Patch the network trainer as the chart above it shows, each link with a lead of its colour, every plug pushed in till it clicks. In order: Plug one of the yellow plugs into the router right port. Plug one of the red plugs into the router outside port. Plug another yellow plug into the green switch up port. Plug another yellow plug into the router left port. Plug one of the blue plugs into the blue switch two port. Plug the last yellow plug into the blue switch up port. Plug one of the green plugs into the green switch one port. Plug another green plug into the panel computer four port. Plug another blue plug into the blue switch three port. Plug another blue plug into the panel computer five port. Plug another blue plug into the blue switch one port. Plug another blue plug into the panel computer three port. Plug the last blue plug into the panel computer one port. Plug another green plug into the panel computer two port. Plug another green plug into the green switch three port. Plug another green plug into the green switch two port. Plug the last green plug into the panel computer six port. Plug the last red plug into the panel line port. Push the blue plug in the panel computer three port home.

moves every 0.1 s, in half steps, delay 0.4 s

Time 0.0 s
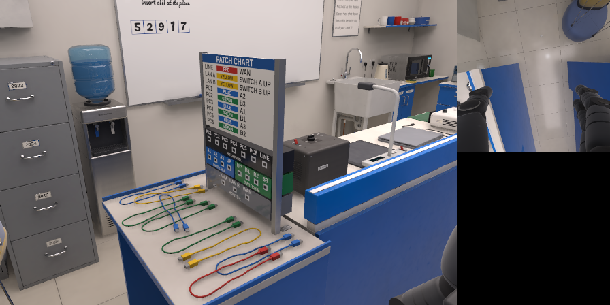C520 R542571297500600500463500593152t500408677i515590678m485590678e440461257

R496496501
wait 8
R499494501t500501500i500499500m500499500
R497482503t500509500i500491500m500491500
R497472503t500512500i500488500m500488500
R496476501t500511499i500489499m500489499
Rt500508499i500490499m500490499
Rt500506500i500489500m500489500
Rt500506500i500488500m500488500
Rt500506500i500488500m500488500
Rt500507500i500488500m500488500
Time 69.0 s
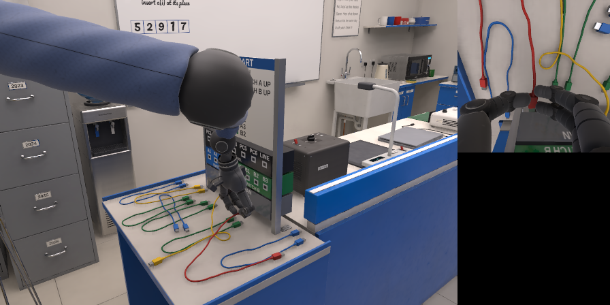C520 R499640501517597515446496584006t500484658i515509662m485514661e487520384

R512512548
R516510530502500501500
R514504518
R507500508
R503498504
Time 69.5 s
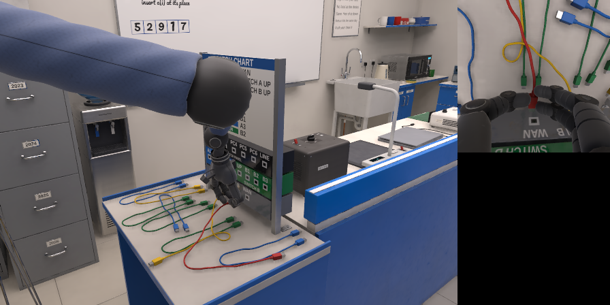C520 R493643521513597521444489582006t500484658i515509662m485514661e487524398

hold
hold
hold
hold
hold
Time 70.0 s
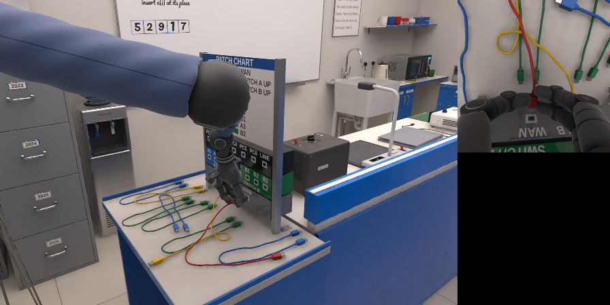C520 R496644524512597522444489582006t500484658i515509662m485514661e487525402

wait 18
R501494503
R506492505
R509490509
R511492510
R509494509
R505496507
R504498506
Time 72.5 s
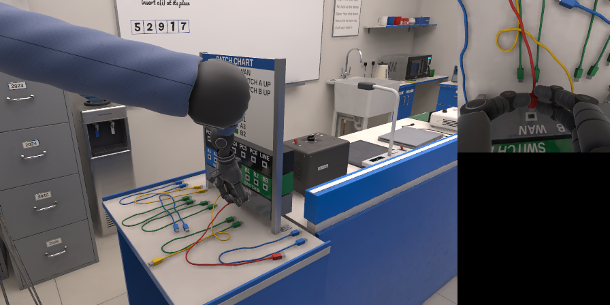C520 R497644525512597522444489582006t500484658i515509662m485514661e487525403

R505502504
R505502504
R504502506
R502498505
R501496503
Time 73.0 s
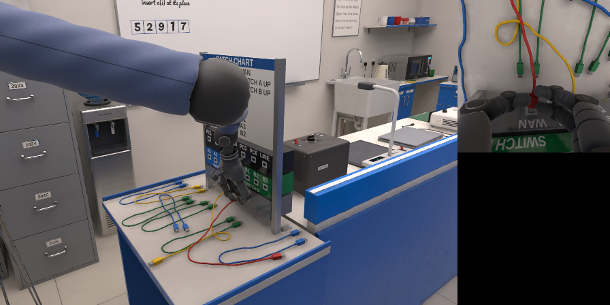C520 R500643527512597522444489582006t500484658i515509662m485514661e487525405

R501494503
hold
hold
hold
hold
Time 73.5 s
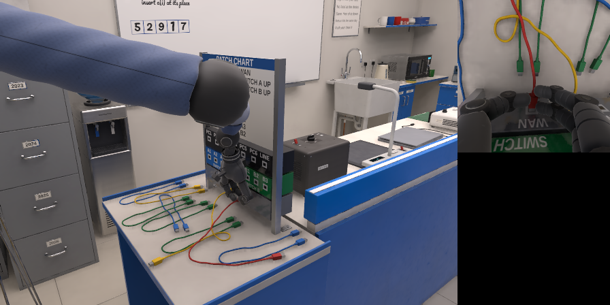C520 R501644528512597522444489582006t500484658i515509662m485514661e487525406

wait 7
R505496504
R508496506
R511496510
R511496510
R514496511
R516496512
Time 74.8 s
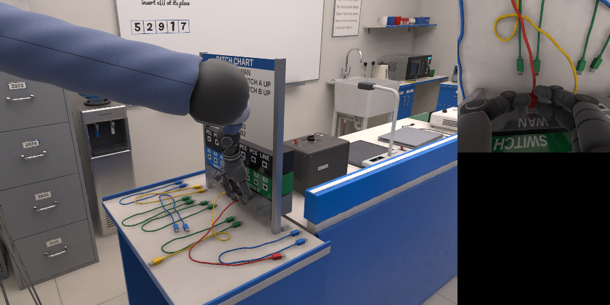C520 R502644528512597522444489582006t500484658i515509662m485514661e487525406

hold
hold
R508494506503502499500
hold
hold
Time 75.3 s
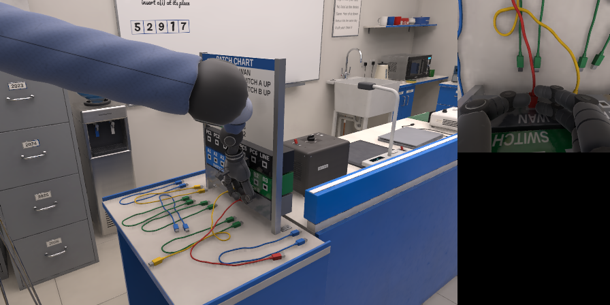C520 R504644529512597522444489582006t500483658i515510662m485514661e487525408

R511494510
R513494511
R514494511
R513494511
R507494508e502494505
R499496502
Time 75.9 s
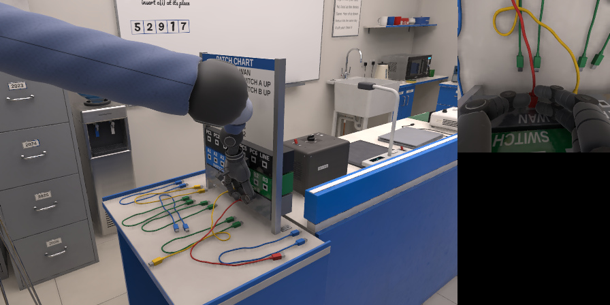C520 R504644529512597522444488582006t500483658i515510662m485514661e487526408

R496496500
R492496498
R496496500
R499496502
hold
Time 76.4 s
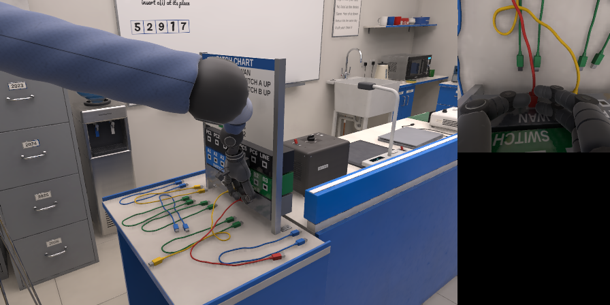C520 R504644529512597523444488582006t500483658i515510662m485514661e487525408

hold
R497496501
hold
hold
hold
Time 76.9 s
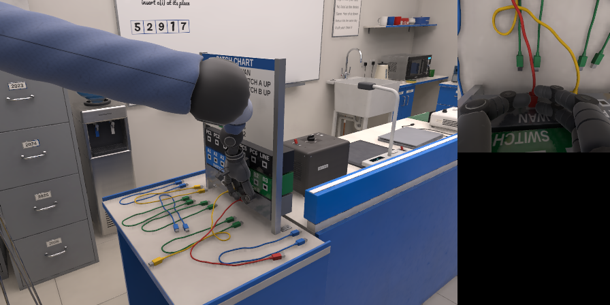C520 R504644530512597523444488582006t500483658i515510663m485514661e487525407

Rt500518489i500483488m500483490
Rt500510494i500493493m500491494
Rt500499498i500506496m500503497
Rt500493501i500512498m500508499
Rt500492501i500513499m500509499
Ri500509501m500507501
R496498498i500503500m500503500
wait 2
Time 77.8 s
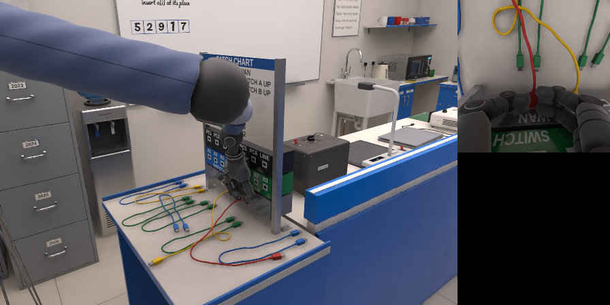C520 R504644530512597523444488582011t500482657i515515659m485517659e487525407

Rt500501500
R496496500m500499500
R492492498
R486486493
R473482482
R459480469498494499500
R446480460495482497500
